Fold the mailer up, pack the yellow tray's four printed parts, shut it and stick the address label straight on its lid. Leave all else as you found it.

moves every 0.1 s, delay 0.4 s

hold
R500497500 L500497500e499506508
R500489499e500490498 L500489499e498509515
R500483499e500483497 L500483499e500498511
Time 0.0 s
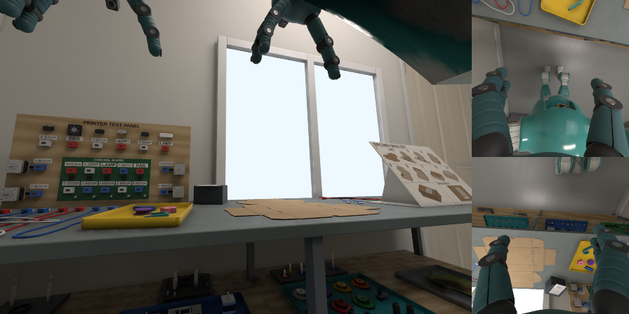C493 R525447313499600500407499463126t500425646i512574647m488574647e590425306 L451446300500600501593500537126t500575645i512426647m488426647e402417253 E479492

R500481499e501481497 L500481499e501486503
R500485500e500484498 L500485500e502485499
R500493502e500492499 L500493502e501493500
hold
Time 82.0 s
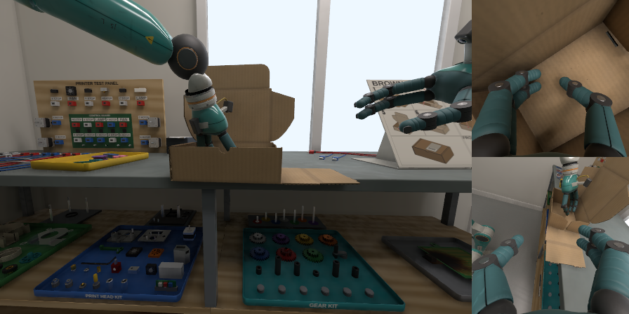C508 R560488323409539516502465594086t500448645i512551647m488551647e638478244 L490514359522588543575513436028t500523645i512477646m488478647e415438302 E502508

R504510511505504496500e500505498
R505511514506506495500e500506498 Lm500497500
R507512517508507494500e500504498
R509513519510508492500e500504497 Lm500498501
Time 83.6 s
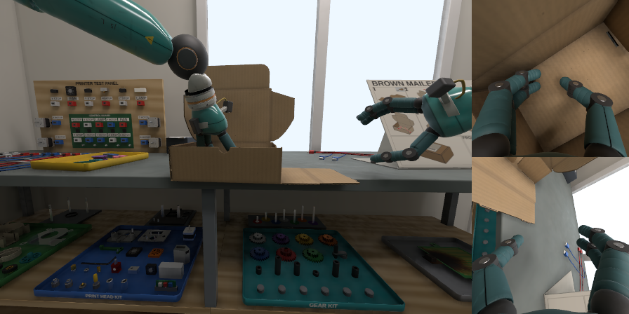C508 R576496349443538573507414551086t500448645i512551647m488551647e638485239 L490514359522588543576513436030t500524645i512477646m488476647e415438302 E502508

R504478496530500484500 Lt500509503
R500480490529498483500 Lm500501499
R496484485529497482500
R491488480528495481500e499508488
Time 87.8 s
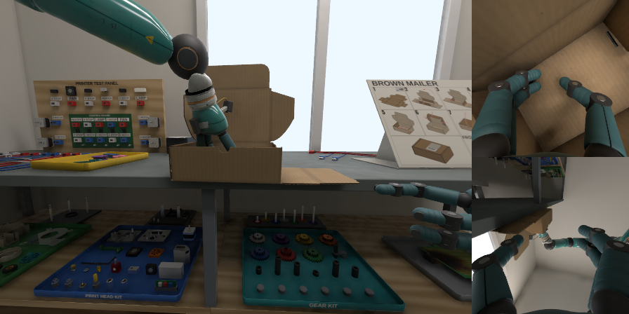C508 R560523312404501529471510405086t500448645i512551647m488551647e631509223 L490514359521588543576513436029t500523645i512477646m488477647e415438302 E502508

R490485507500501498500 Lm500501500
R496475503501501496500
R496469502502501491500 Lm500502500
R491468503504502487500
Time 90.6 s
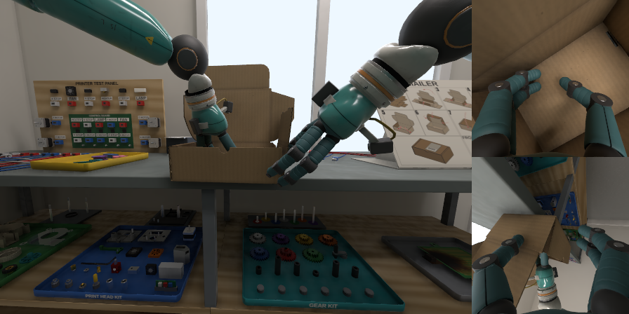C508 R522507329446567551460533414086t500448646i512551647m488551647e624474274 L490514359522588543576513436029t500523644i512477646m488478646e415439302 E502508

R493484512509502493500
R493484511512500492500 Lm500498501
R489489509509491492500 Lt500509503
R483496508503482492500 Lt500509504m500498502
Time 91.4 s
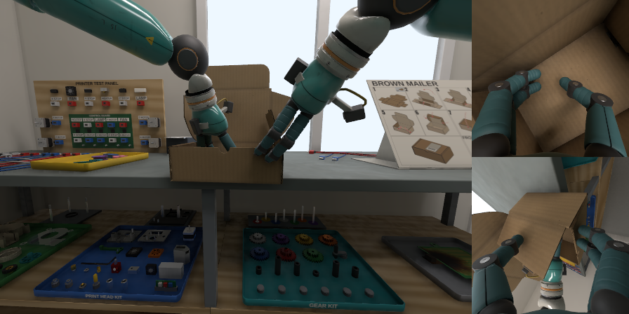C508 R516496337458565563467554422087t500447646i512551647m488551647e613473286 L490514359521588543576513436028t500523644i512477646m488478646e415439302 E502508

R497511510473501493500i500497501
R499512508473502494500m500499500
R503512506474503495500
R506512504476504496500i500499500m500500499 Lm500497501
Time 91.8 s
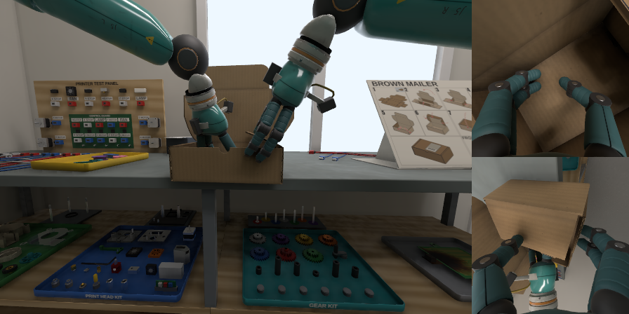C508 R510499340458583538486535407088t500448646i512553646m488551647e604469293 L490514359522588543576513436028t500522645i512477646m488478647e415438302 E502508

R509512501487499495500t500504500i500498500m500497500
R510511498501490495500t500509500i500495500m500494500
R510510495509484496500t500511500i500494500m500492501
R510510493511481496500t500507500m500495500 Lm500496501
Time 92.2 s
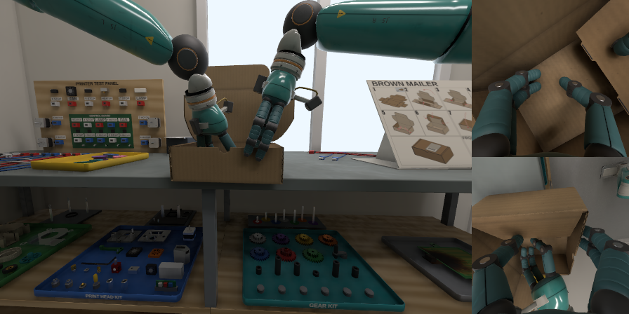C508 R510503341466594504485499401088t500447646i512551647m488552647e592467300 L490514359522588543576513436028t500523645i512477646m488478647e415439302 E502508

R510509492510480495500t500502500i500498500m500498500e511497495
R509507491509480494500t500499500i500501500m500501500
R509506492509480493500t500495500i500505500m500505500
R509506495509480492500t500495500m500505500
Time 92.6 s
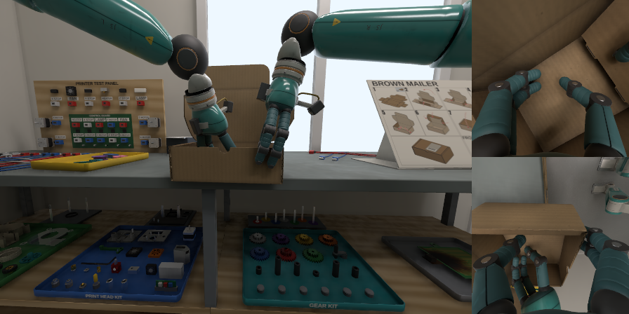C508 R514506339472596502502503400077t500453645i512547647m488547647e591468300 L490514359522588543576513436028t500523645i512477646m488478647e415439302 E502508

R509506499509480492500
R508506502509481491500
R508505505509482489500
R508504507509482488500t500504501 Lt500511502
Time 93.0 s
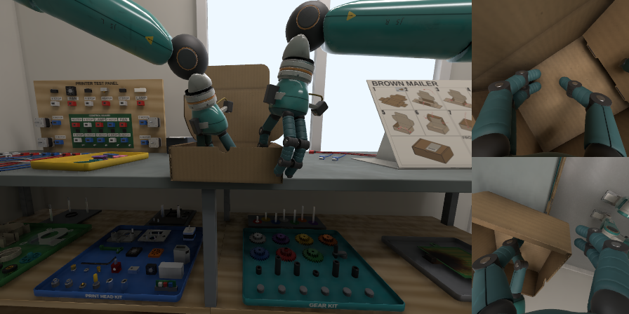C508 R517509336479597510533517407084t500447645i512548647m488548647e595466298 L490514359522588543576513436028t500523645i512477646m488478647e415438302 E502508

R507504508509483487500 Lm500495500
R508504509510484486500t500505501
R507503511510484486500t500505500 Lt500511503m500495501
R506501514510485485500 Lt500510503
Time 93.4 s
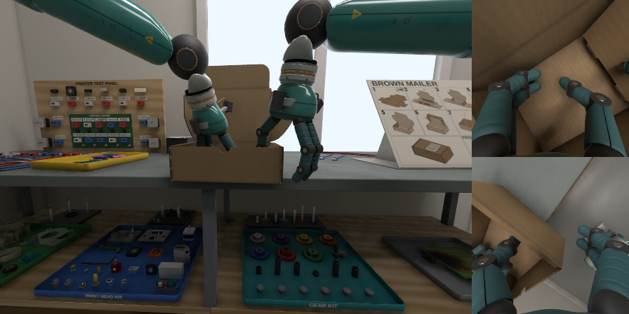C508 R521510337490597520561522424090t500444645i512550647m488550647e596465298 L490514359522588543576513436028t500523645i512477646m488478647e415439302 E502508

R506500515510486484500t500504500 Lt500501501i500502499m500501500
R506500515510486484500 Lt500496500i500505499m500505500
R506500515510486485500 Lt500492498i500507498m500507498
R505500516511486485500 L498514501m500508498
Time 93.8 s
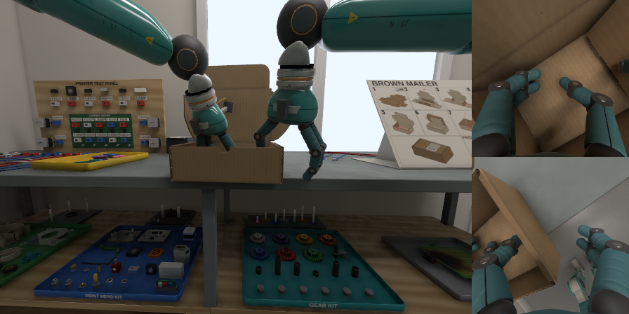C508 R524511340502594534582518445086t500447646i512550647m488550647e595463299 L490514359522588543576513436029t500523644i512477646m488476646e415439302 E502508

R504500518510486485500 Lt500494499m500508499
R503500518510486484500 Lt500499501i500499501m500505501
R503499518510486484500 Lt500503501i500497501m500503501
R503498519509486484500e496492501 Lt500504502m500502502
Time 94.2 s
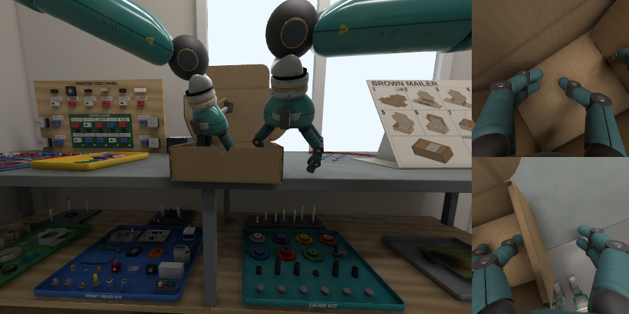C508 R527510347514585551594504467086t500448645i512550647m488550647e592460300 L490514359521588543576514436023t500519643i512482645m488476645e415439302 E502508

R502498518507488486500 Lt500505502i500497501
R502498515505491489500t500504500 Lt500506502i500497501m500501502
R502500510503495493500
Lt500506502i500498500
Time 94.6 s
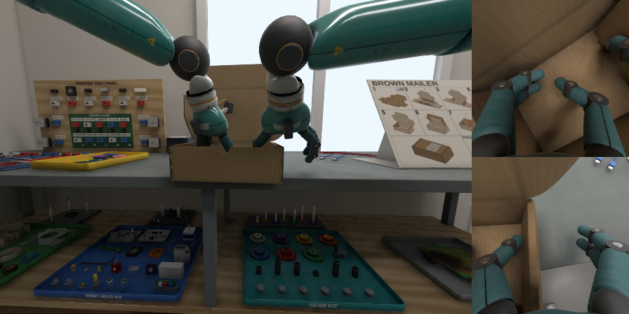C508 R528509354520572567598485487086t500448645i512550647m488550647e589459301 L490514359520588544576515436019t500516643i512482645m488478644e416438302 E502508

hold
Rt500505501 Lt500507502m500499502
Rt500501501i500496500m500496500 Li500499500
Ri500478500m500479500
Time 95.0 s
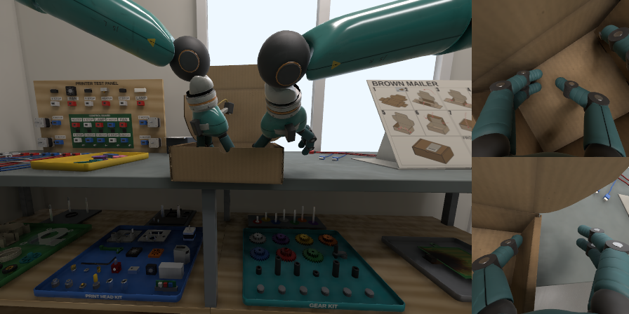C508 R528507359521564574596471497087t500447645i512550647m488550647e588457301 L490514359520587544576515436020t500516643i512479646m488478645e416438302 E502508

Rt500501500i500482501m500483501
Ri500477497m500477497
Rt500501500i500477495m500477495
Rt500521500i500478494m500478494
Rt500526501i500479492m500479492
Rt500531498i500480490m500480490
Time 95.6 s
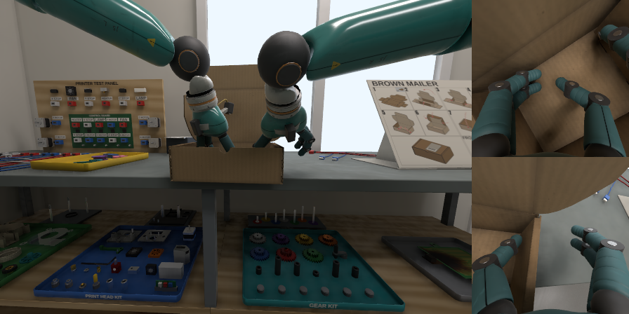C508 R528507359521564574596471497074t500446646i512536647m488537647e588456301 L490514359520588544576515436022t500517643i512478646m488478645e416438302 E502508

Rt500534494i500481489m500481489
Rt500536490i500482488m500482488
Rt500536488i500483487m500484487
Rm500484486
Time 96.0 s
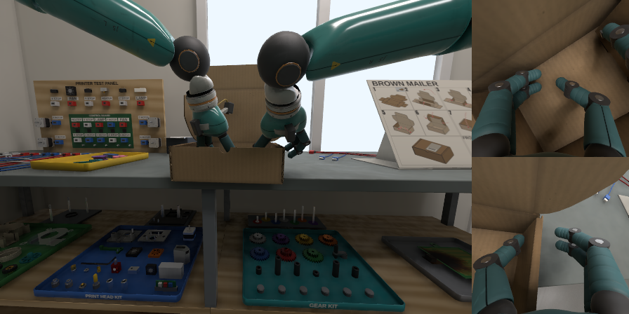C508 R528507359521564574596471497043t500453646i512512642m488513641e588457301 L490514359520587544576515436022t500517643i512478646m488479645e416438302 E502508

Rt500530489m500485485 Lm500497502
Rm500486485 Lt500503502
R501497501t500526490i501487490m500486485
R500496501i501488491
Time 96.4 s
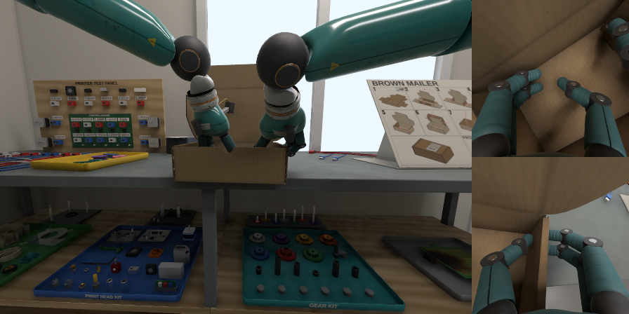C508 R528508359521564574596472497012t500468645i512499634m488494630e588457301 L491514359521587544575514436023t500519643i512478646m488481645e416439302 E502508

R500495501
Lt500504502
hold
hold
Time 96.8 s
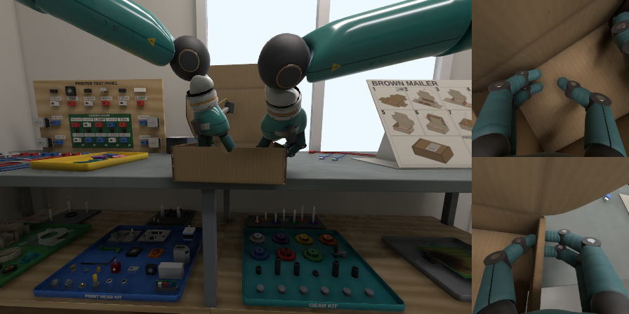C508 R528508359521564574596471497007t500470644i512497632m488492628e588457301 L490514359521587544575514436023t500519643i512478646m488481645e416439302 E502508

Rt500498499i500513509m500509509
Rt500501498i500519509m500518511
Ri500520509m500519511
R500501500t500501499i500520507m500520510
Ri500517503m500520507
